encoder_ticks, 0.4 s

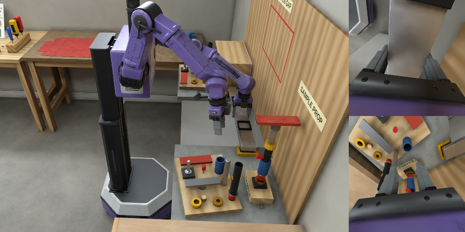R joints 169 10 -23 116 6 -46 11, 440 -421 1074, 16 -5 -99, 34 94 0, 40. L joints 85 -13 47 27 -30 -80 -33, 618 -2 836, 0 0 -100, 100 0 0, 73. Torso joints 787. Base. Camera 283 -1321 1808, -2 80 -60, 100 4 1
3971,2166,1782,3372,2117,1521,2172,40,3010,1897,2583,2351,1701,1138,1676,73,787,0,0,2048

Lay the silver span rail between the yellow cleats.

3973,2166,1782,3374,2117,1522,2172,40,3004,1890,2577,2343,1695,1143,1677,62,787,0,0,2048
